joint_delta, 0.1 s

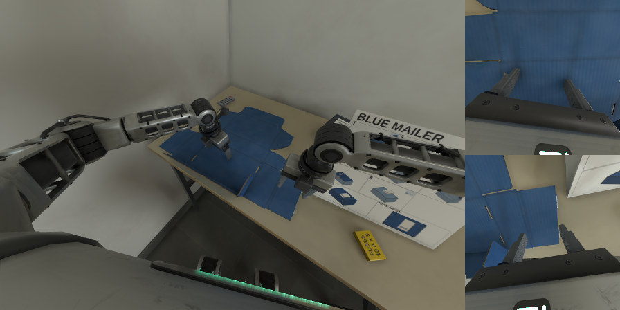R joints 70 42 -90 119 70 -82 94, 356 -119 864, 3 6 -100, -27 -96 -6, 65. L joints 58 36 -74 89 61 -72 16, 502 146 817, 20 -13 -97, -57 -82 0, 89. Torso joints 425. Base. Head 12 52. Camera 112 15 1292, 61 13 -78, 20 -98 0

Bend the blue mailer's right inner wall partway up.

R463517493479470543501500 L492494493490494507500499 B500500500 E500499
